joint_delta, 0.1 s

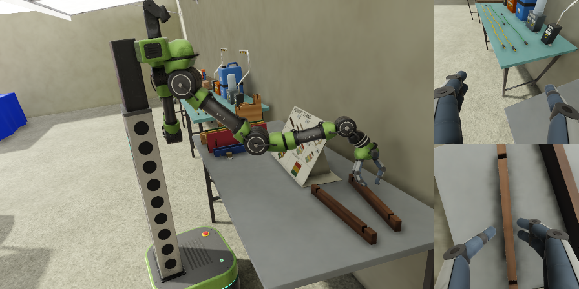R joints 32 39 64 -8 -60 162, 640 -638 85, -12 -32 -94, -94 34 0, 36, tips 0 -27 146, 12 26 147, -12 26 147. L joints 83 6 137 59 -100 79, 278 648 273, 43 69 -58, 85 -53 0, 126, tips 0 75 145, 12 -74 147, -12 -74 147. Torso joints 518. Base. Camera -224 -1417 692, 30 89 -35, 92 -36 -12

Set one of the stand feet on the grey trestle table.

R506498466502536499501t500500500i500500500m500500500 L500499500500500499500 B500500500
